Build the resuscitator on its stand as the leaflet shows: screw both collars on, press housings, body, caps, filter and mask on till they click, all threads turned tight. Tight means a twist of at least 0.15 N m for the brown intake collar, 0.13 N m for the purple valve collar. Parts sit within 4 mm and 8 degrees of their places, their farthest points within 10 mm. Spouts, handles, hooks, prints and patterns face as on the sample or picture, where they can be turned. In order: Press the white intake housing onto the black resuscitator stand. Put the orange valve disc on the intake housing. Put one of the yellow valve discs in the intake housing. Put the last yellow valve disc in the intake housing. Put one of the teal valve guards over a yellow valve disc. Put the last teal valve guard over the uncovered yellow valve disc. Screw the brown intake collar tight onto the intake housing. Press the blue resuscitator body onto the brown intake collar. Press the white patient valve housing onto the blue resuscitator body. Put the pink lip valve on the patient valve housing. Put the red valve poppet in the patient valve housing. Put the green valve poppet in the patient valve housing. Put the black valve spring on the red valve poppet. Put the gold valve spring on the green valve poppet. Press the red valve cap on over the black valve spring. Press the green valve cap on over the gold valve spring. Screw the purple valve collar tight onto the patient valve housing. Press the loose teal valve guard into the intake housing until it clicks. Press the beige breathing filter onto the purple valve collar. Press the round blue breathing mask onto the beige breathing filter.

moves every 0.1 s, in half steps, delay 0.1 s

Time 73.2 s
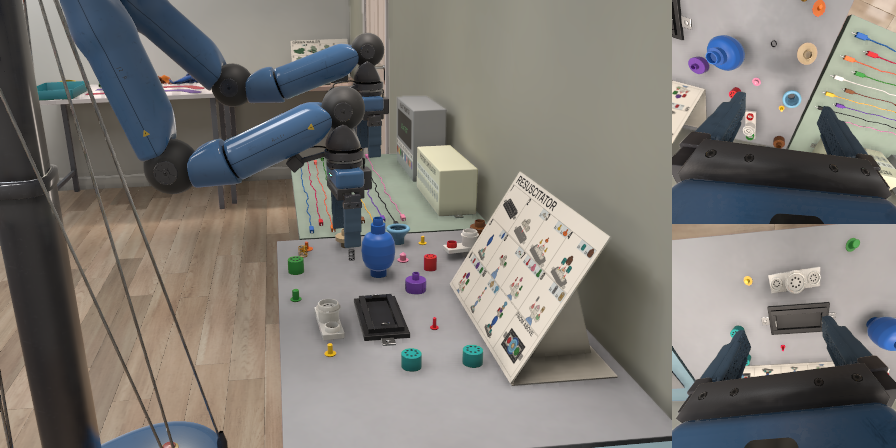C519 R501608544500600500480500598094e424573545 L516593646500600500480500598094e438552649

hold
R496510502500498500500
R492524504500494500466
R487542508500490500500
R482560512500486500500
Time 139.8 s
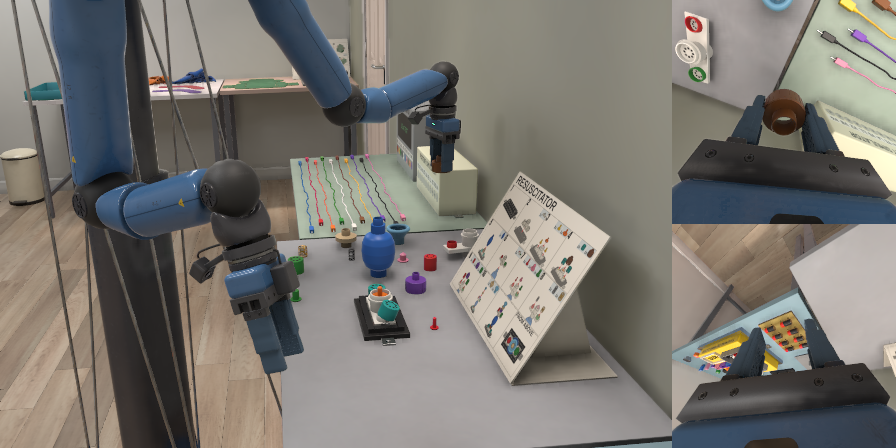C519 R482614447527594478526515595052e406577511 L561613685500600501463500593048e501562632

B499500546
B499500530
B500500513
hold
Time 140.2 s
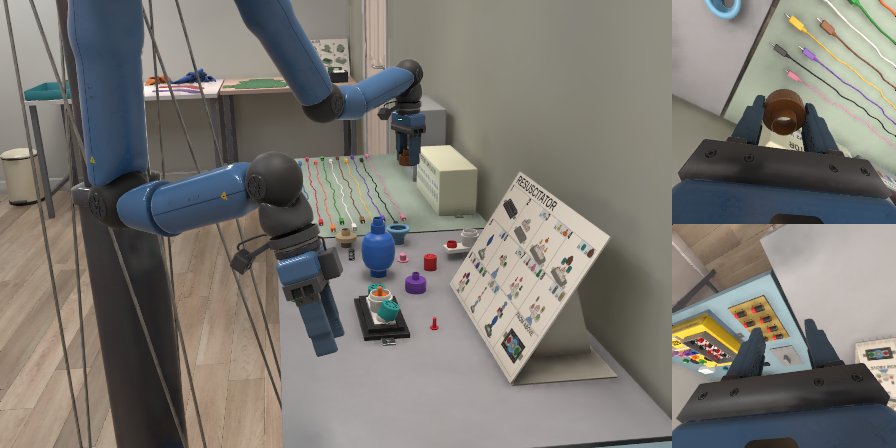C519 R495614456529594481514515598052e412577509 L544613702500600500452500588048e490562643

hold
hold
hold
hold
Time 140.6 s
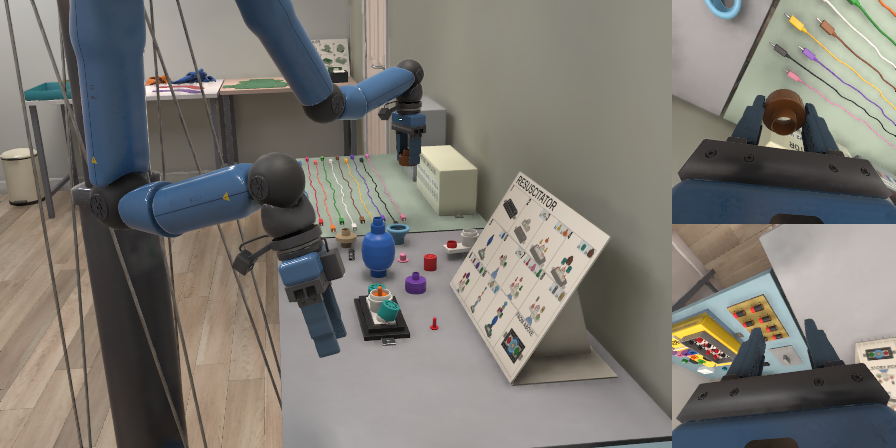C519 R495614456529594481514515598052e412577509 L545613701500600501452499588048e490562643

L500502483500494500500
L501504462500488500500
L502506441500484500500
L501508423500478500500
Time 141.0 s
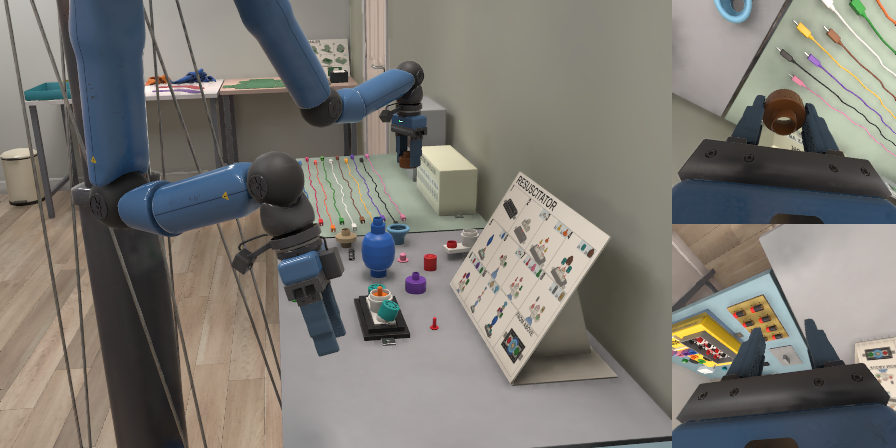C519 R495614456529594481514515598052e412577509 L545614696500600501447500585048e489563640

L498510410500472500500
L497510401498470499500
L496512398498470499500
L495512397499470502500
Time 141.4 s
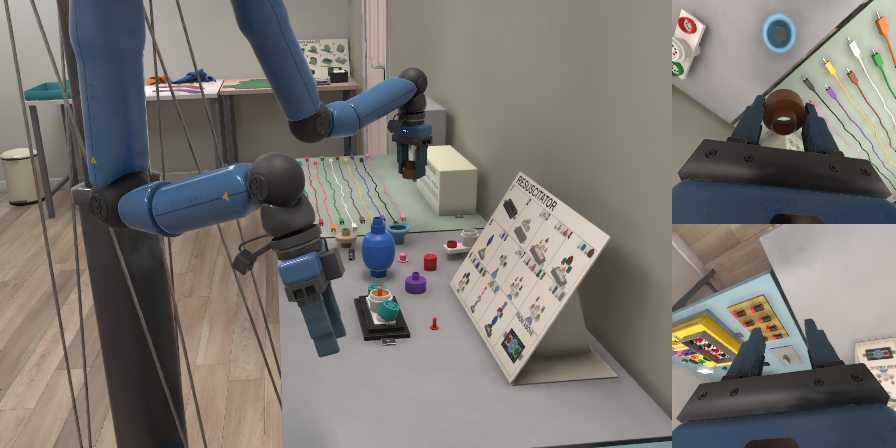C519 R495614456529594481514515598052e412577509 L545616675500600501430500572048e483570628

L492512398499470502500
L490512397498470499500
L487514397498470499500
L485514398498470499500
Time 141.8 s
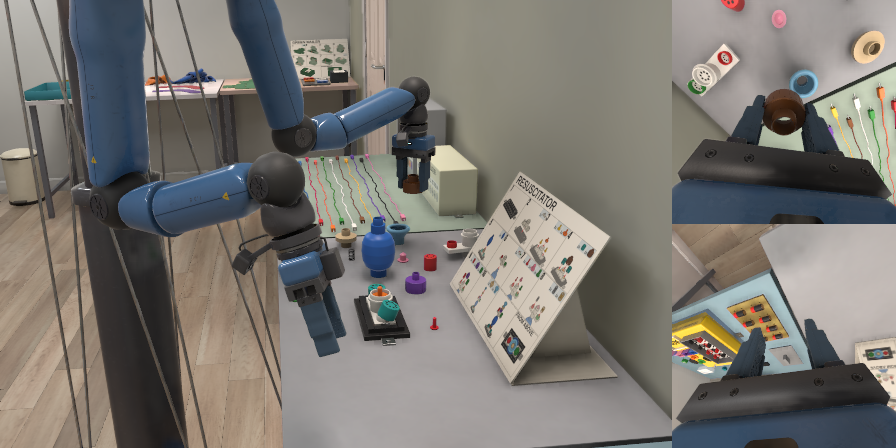C519 R495614456529594481514515598052e412577509 L543619652500600501416500554048e474575617

L484512399498470499500
L482512398498470499500
L482514398497470501500
L481516400497470501500
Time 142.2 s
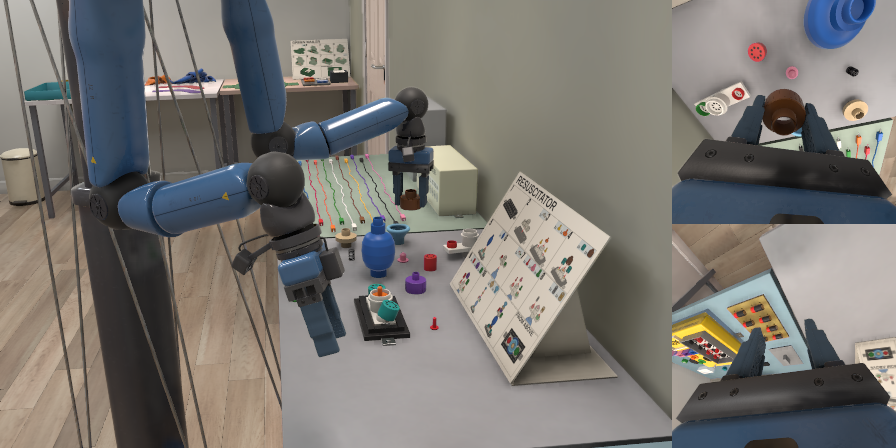C519 R495614456529594481514515598052e412577509 L539622629500600501405500533048e464577609

L478516401500470500500
L476514399500468500500
L474514400498468499500
L472514402498470499500
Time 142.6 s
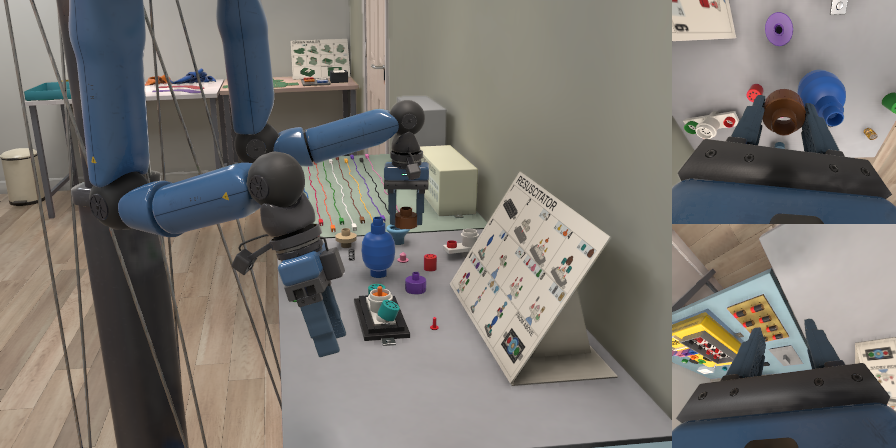C519 R495614456529594481514515598052e412577509 L534625607500600501400500509048e455577606

L472514402497470501500
L471514400497470501500
L469514399498470499500
L468514401498468499500
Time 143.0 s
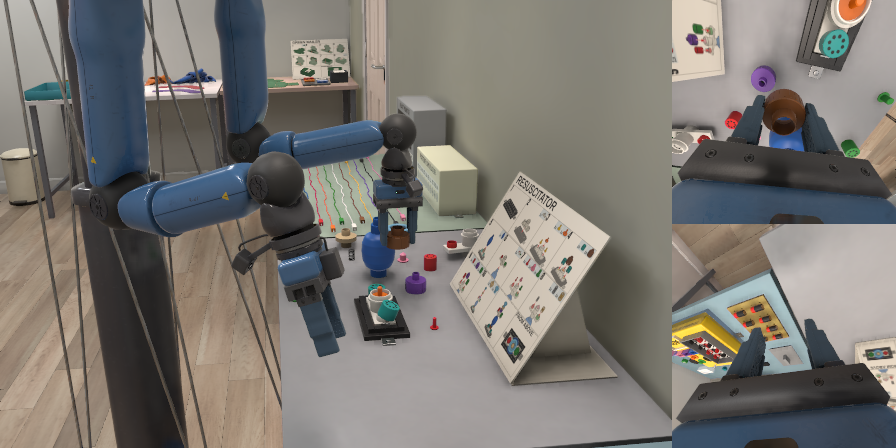C519 R495614456529594481514515598052e412577509 L527628585500600501401500486048e451577607

L467514403497468501500
L467514405497470501500
L471514415499474502500
L476516428499478502500
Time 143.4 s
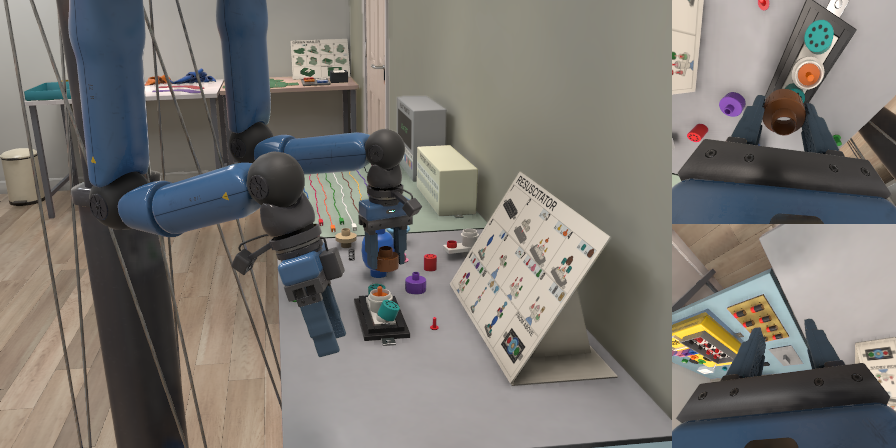C519 R495614456529594481514515598052e412577509 L519632564500600501407501463048e452577608

L485522454497486501500
L495524479497494501500
L499516494
hold
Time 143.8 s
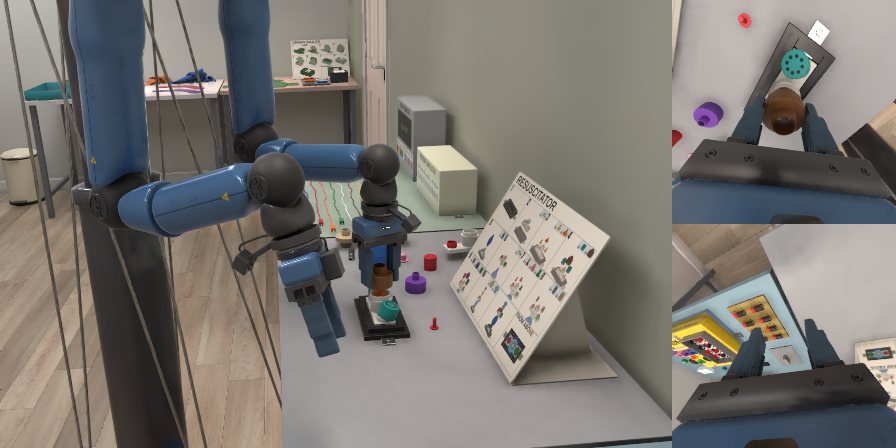C519 R495614456529594481514515598052e412577509 L516636555500600500411500455048e455577606

hold
hold
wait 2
L501498498
hold
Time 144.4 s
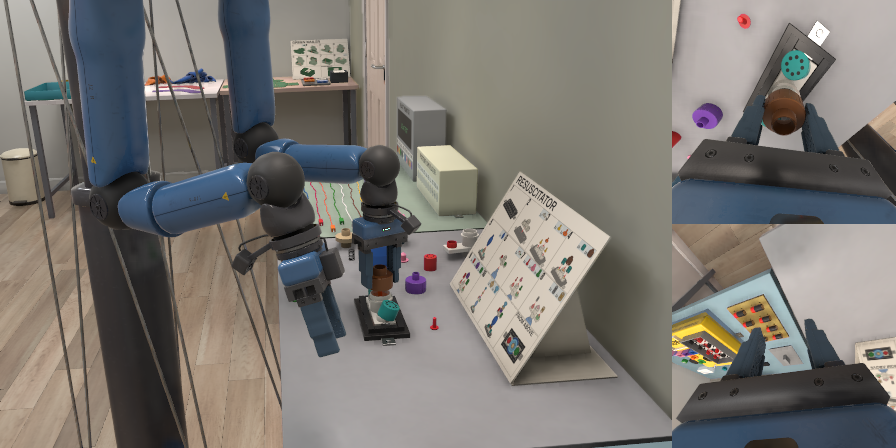C519 R495614456529594481514515598052e412577509 L516637555500600500411500455048e455577606

hold
hold
L498500499501500498500
L498500499501496498500
L500500500500476500500
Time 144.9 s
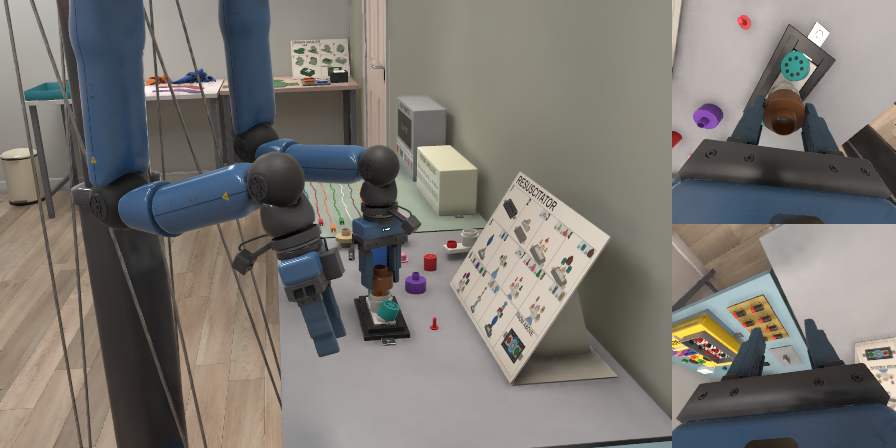C519 R495614456529594481514515598052e412577509 L516637555500600500411500455048e455577606

L502500501500460500500
L500502500500472500500
L500504500500490500500
L500510500
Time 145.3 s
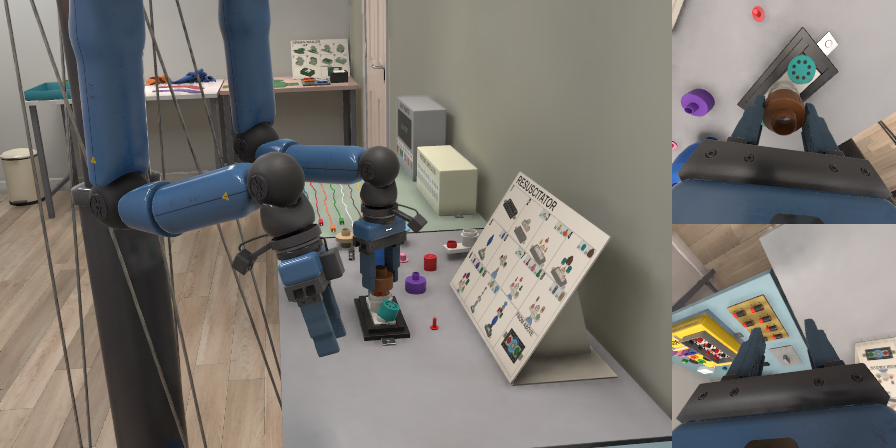C519 R495614456529594481514515598052e412577509 L517637555500600500422500438048e455577606

L500514500
L500516500
L500514500500508500500
L500508500500546500500
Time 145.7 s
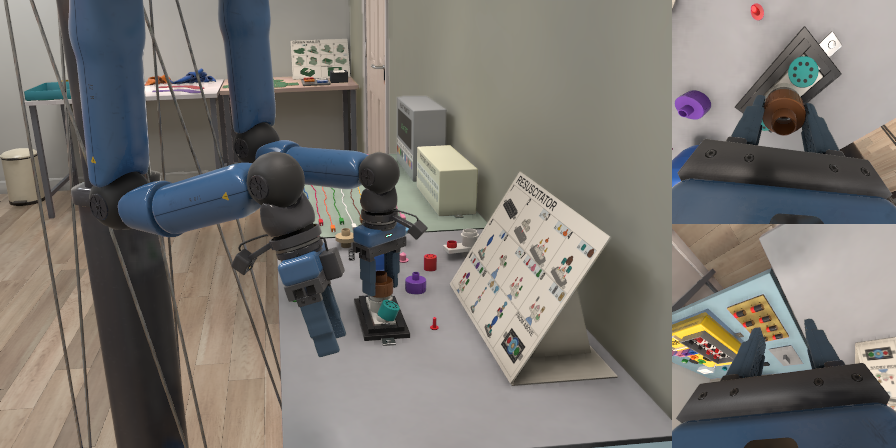C519 R495614456529594481514515598052e412577509 L517640555500600500421500438048e455577606

L500502500500588500500
L500500500501604498500
L500500500500608500500
L500500500500608500500
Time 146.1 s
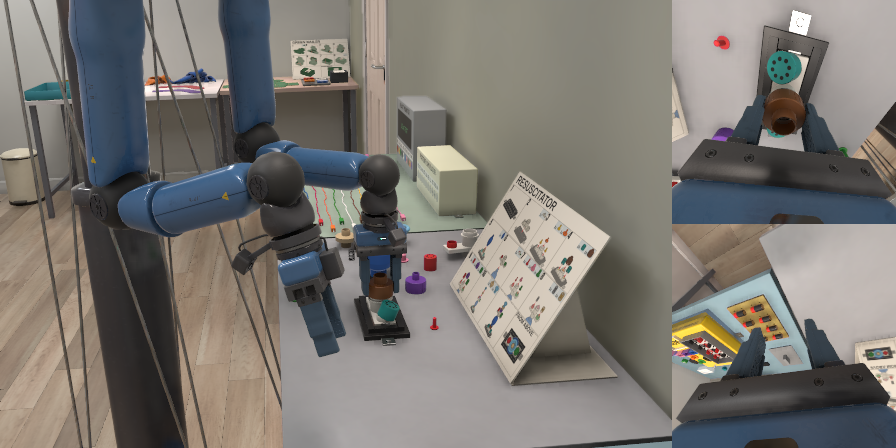C519 R495614456529594481514515598052e412577509 L517641555500600500400500498048e455577606

L498500499499608497500
L498500499498608499500
L500500500500608500500
L500500500500608500500
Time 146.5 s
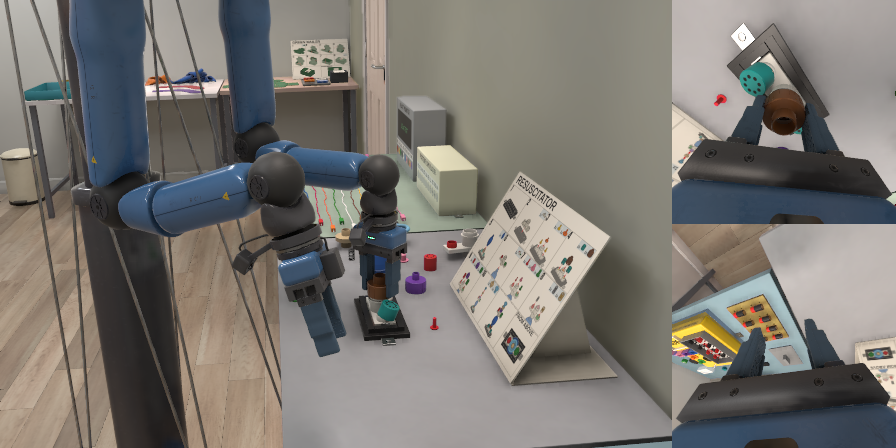C519 R495614456529594481514515598052e412577509 L516641555500600500431500573048e455577606

L498500499498608499500
L498500499498608499500
L500500500500608500500
L500500500500608500500
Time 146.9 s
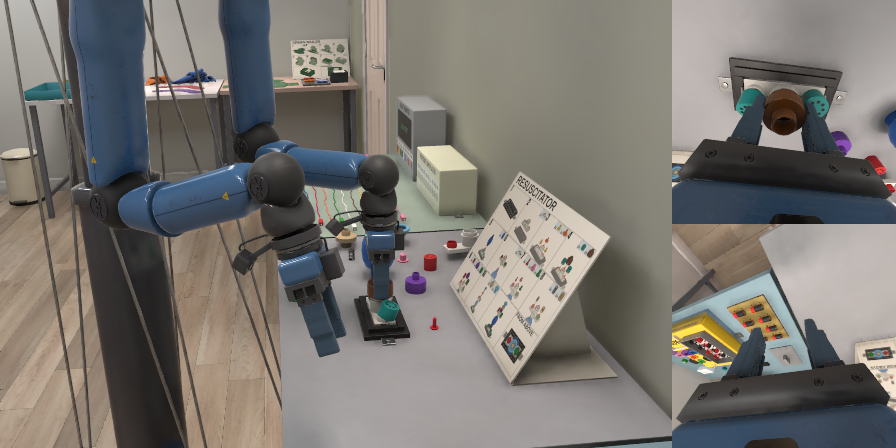C519 R495614456529594481514515598052e412577509 L516641555500600500508500600048e455577606

L499500502500608500500
L500500500500608500500
L500500500500608500500
L500500500500608500500
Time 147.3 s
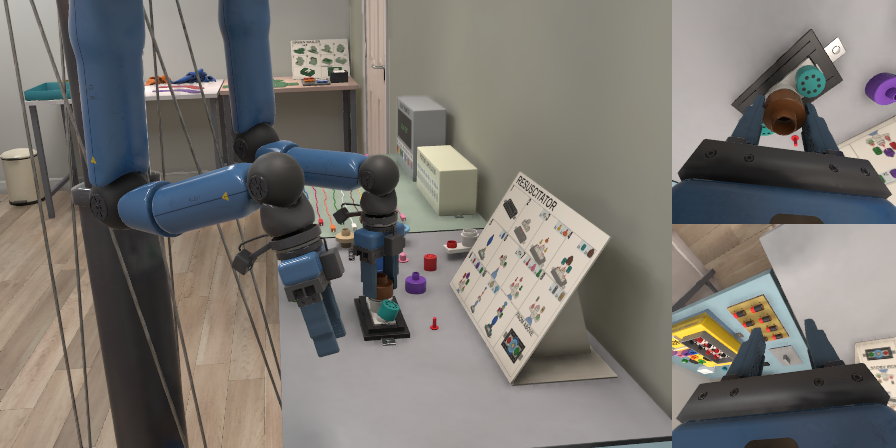C519 R495614456529594481514515598052e412577509 L517641555500600500579500562048e455577606

L500500500500608500500
L500500500500608500500
L500500500500608500500
L500500500500608500500
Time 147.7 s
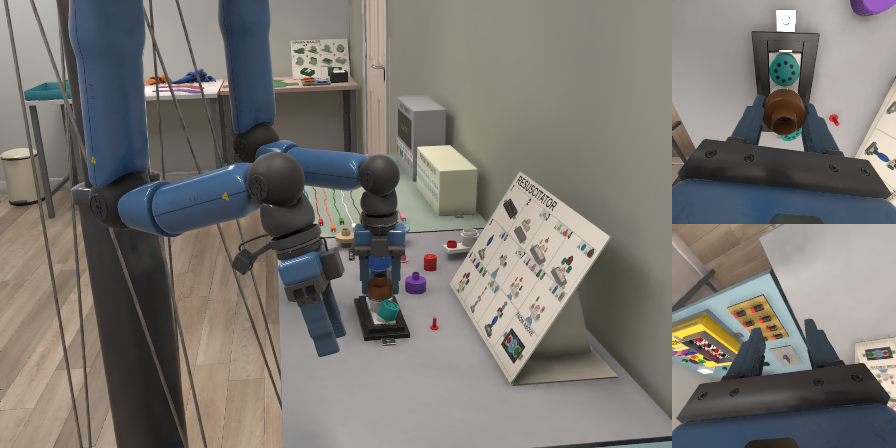C519 R495614456529594481514515598052e412577509 L517641555500600500599500483048e455577606

L500500500500608500500
L500500500500608500500
L500500500500608500500
L500500500500608500500
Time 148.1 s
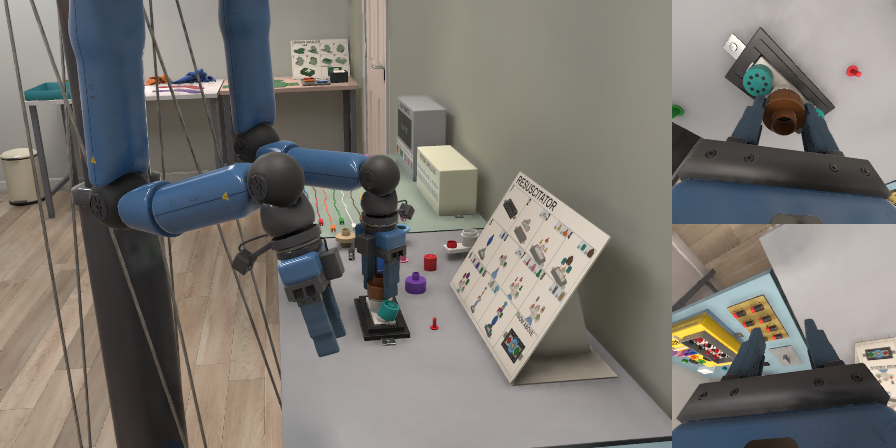C519 R495614456529594481514515598052e412577509 L517641555500600500554500416048e455577606

L500500500500608500500
L500500500500608500500
L500500500500602500500
L500500500500564500500
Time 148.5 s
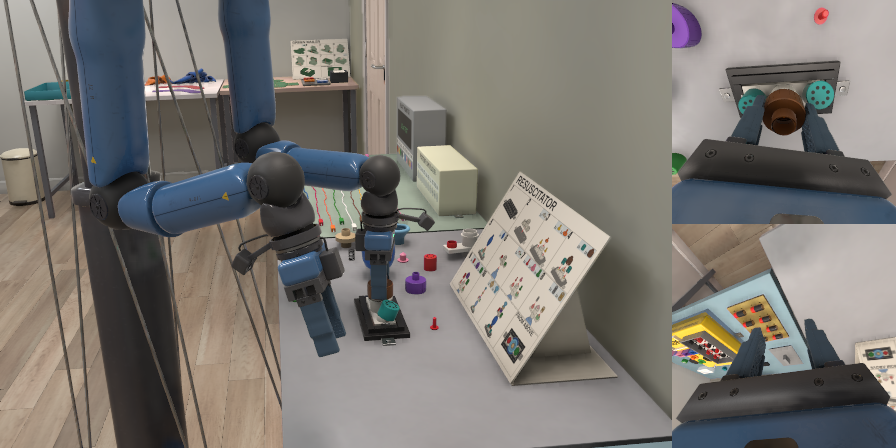C519 R495614456529594481514515598052e412577509 L517641555500600500475500403048e455577606

hold
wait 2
L500500500500500500514
hold
hold
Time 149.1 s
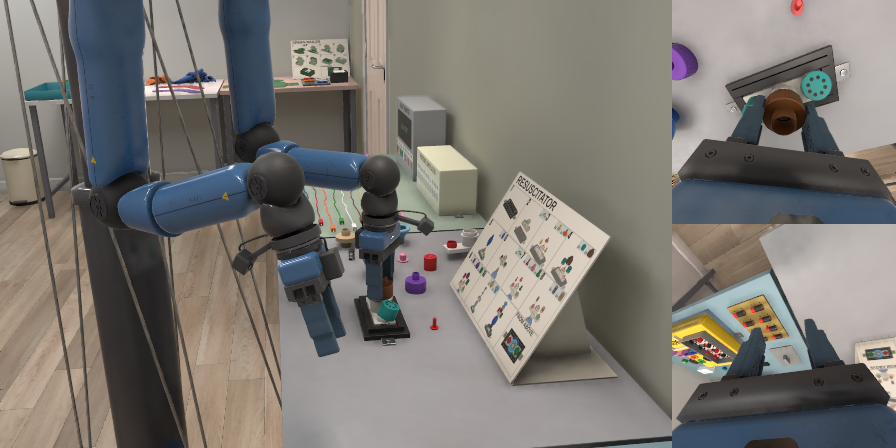C519 R495614456529594481514515598052e412577509 L517641555500600500458500409048e455577606

hold
hold
hold
L499500502500476500500
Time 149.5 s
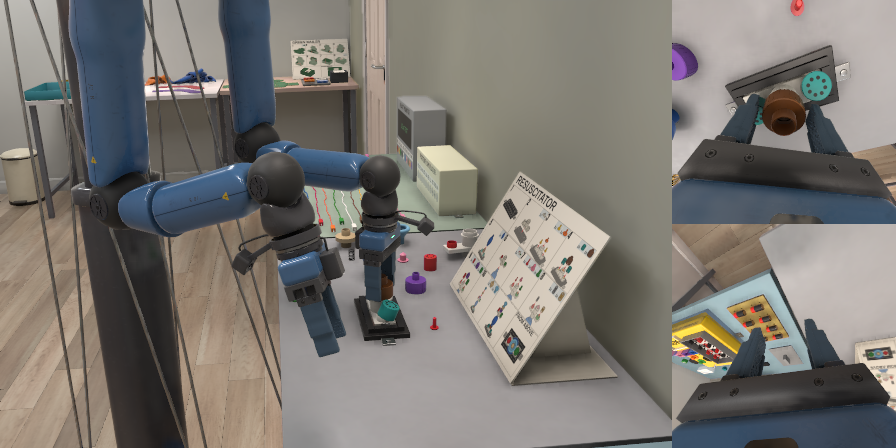C519 R495614456529594481514515598052e412577509 L517641555500600500458500409062e455577606

L497500501500432500500
L498500499500402500500
L500500500500392500500
L502504501502392501500
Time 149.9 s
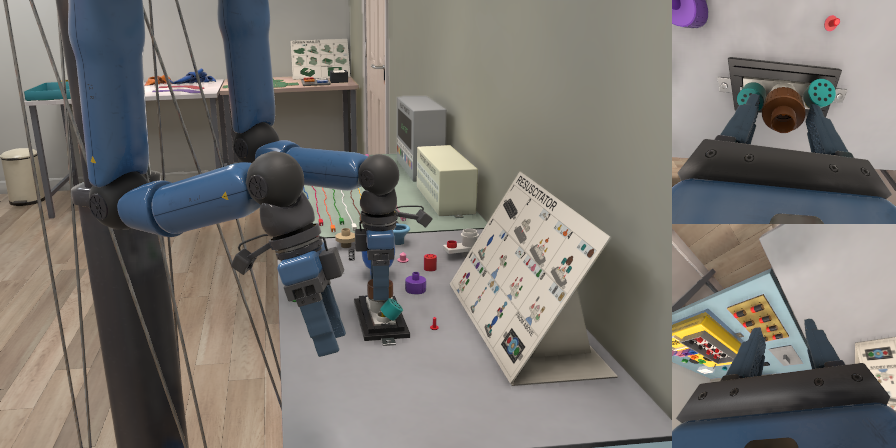C519 R495614456529594481514515598052e412577509 L516641555500600499511499401062e455577606

L502506501503392502500
L500506500502392501500
L500502500502392501500
L499498502500392500500
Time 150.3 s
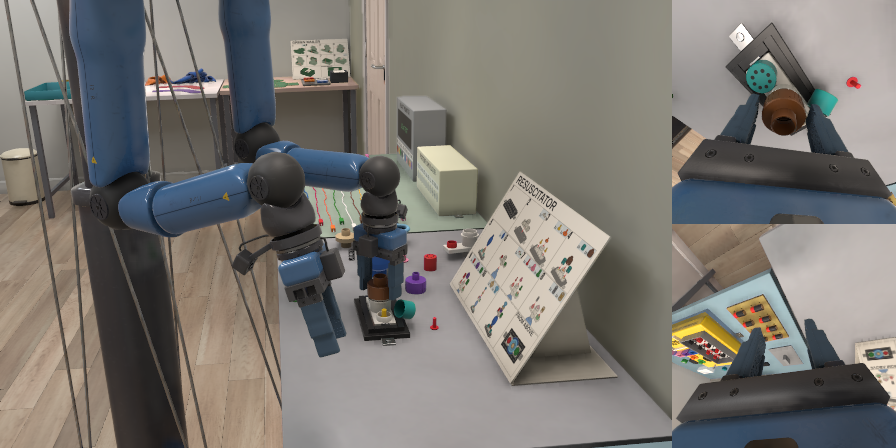C519 R495614456529594481514515598052e412577509 L516642555500600500581500441062e455577606

L499498502500392500500
L497500501500392500500
L501500498500392500500
L501500498500392500500
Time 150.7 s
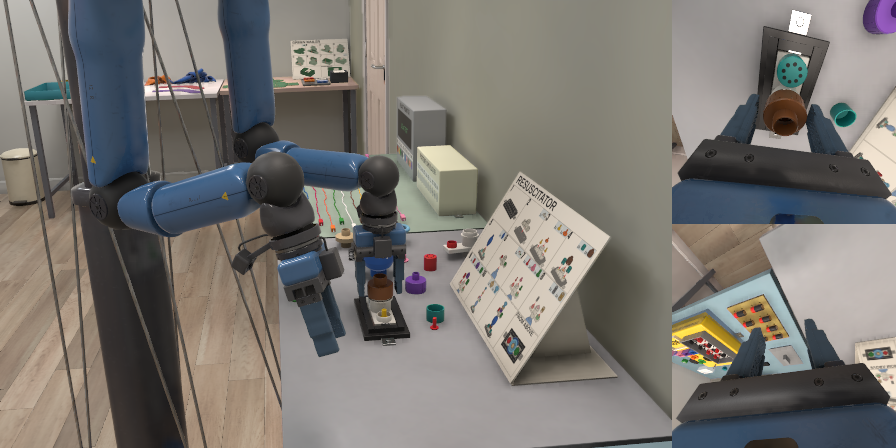C519 R495614456529594481514515598052e412577509 L516641555500600500598500521062e455577606

L500498500500392500500
L500498500500392500500
L500500500500392500500
L500500500500392500500
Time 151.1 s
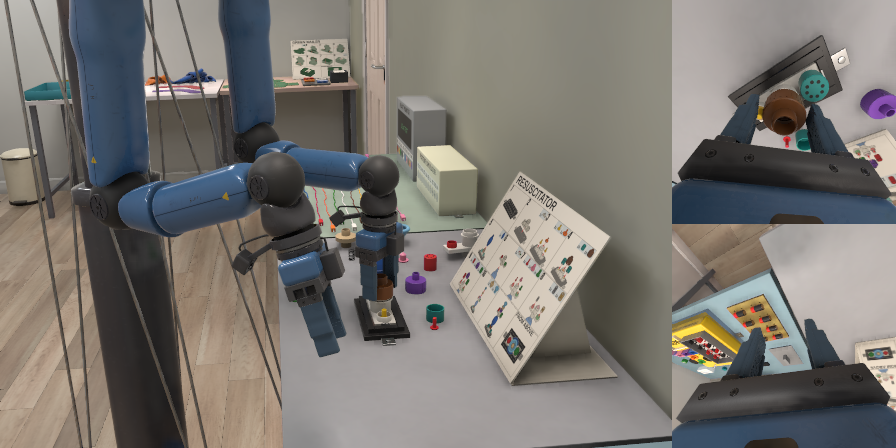C519 R495614456529594481514515598052e412577509 L517641555500600500551500586062e455577606

L500500500500392500500
L500500500500392500500
L500500500500392500500
L500498500500392500500
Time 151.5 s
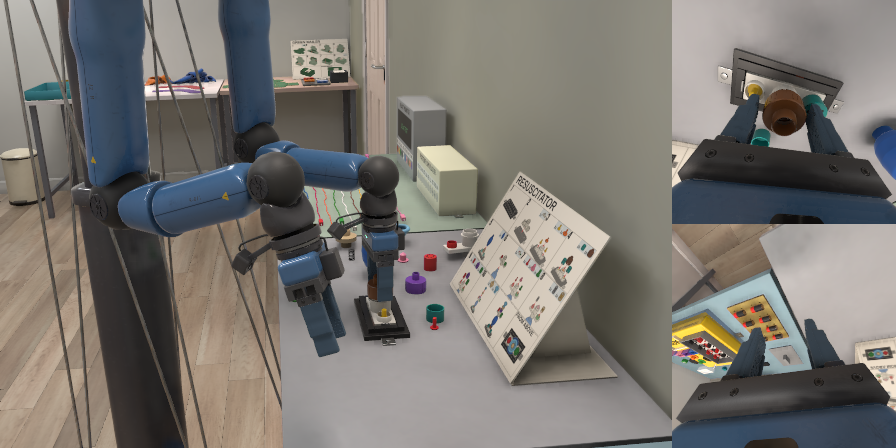C519 R495614456529594481514515598052e412577509 L516641555500600500470500595062e455577606

L499498502500392500500
L499500502498392499500
L500500500498392499500
L500500500500392500500
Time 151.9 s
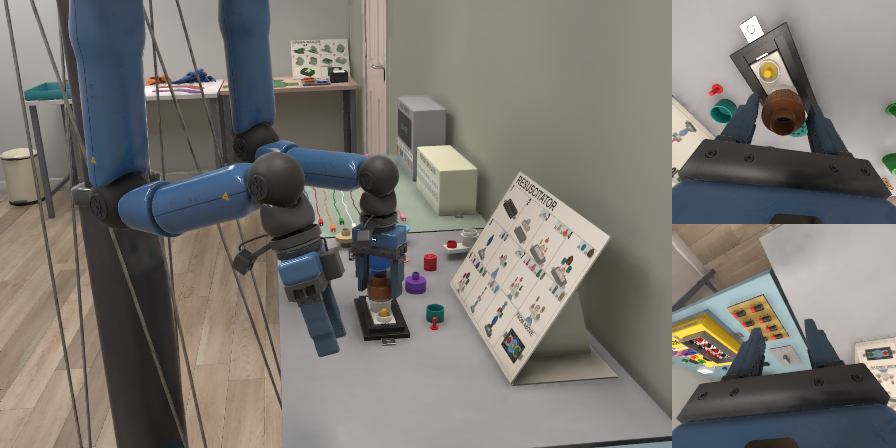C519 R495614456529594481514515598052e412577509 L516641555500600500409500542062e455577606

L500500500500392500500
L500500500500392500500
L500500500500392500500
L500498500500416500500
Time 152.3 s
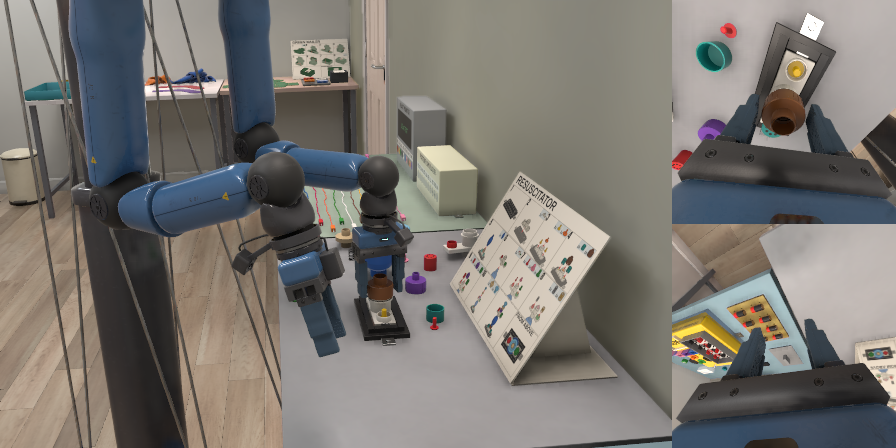C519 R495614456529594481514515598052e412577509 L516641555500600500408500461062e455577606

L500498500500460500500
L500500500
hold
L500500500500502500460
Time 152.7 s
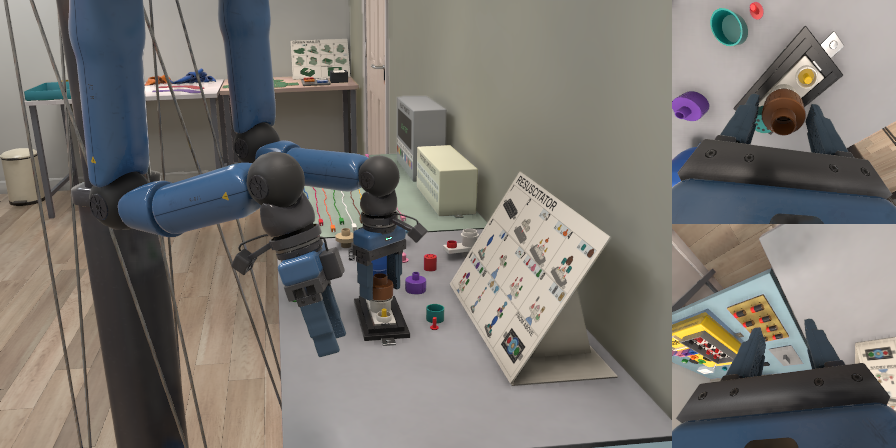C519 R495614456529594481514515598052e412577509 L516641555500600500422500437062e455577606

L500500500500502500460
L500500500500500500460
hold
hold
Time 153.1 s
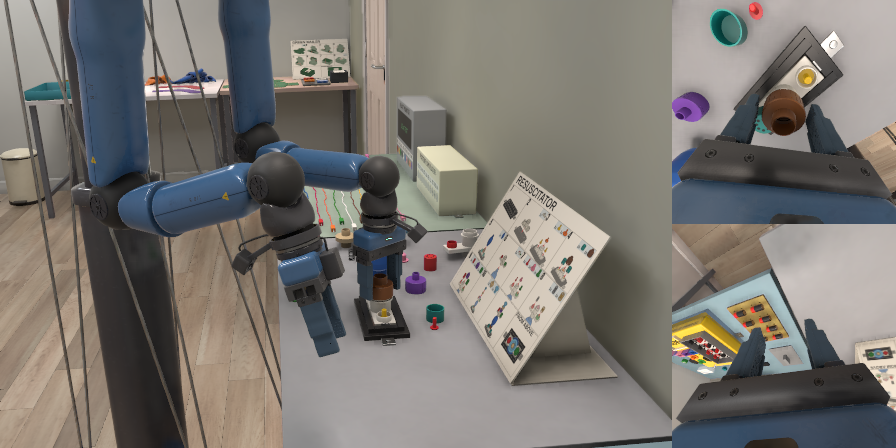C519 R495614456529594481514515598052e412577509 L517641555500600500422500438058e455577606

L499498502500500500460
L499498502500500500490
L499498502500500500490
L500498500500526500490
